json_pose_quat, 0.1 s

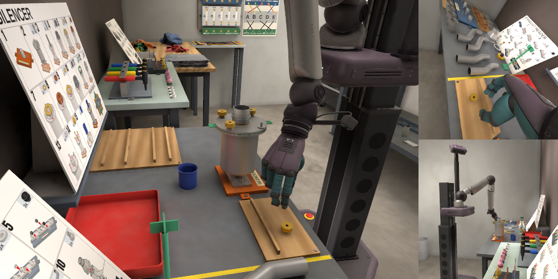R 348 383 79, -1 -1 -100, 64 76 -1, 36, tips 15 21 124, 23 72 125, 6 72 125, -10 40 66, -21 39 60. Base. Camera 601 894 469, -14 -90 -42, -99 14 2
{"arm": {"position": [0.348, 0.383, 0.079], "rotation": [0.003, -0.343, -0.939, 0.004], "gripper": 0.036, "thumb": [0.015, 0.021, 0.124], "index": [0.023, 0.072, 0.125], "middle": [0.006, 0.072, 0.125], "ring": [-0.010, 0.040, 0.066], "little": [-0.021, 0.039, 0.060]}, "base": [0.000, 0.000, 0.000]}

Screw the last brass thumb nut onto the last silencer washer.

{"arm": {"position": [0.347, 0.404, 0.054], "rotation": [0.002, -0.256, -0.967, 0.000], "index": [0.023, 0.071, 0.125], "middle": [0.006, 0.073, 0.125], "ring": [-0.010, 0.040, 0.065]}}
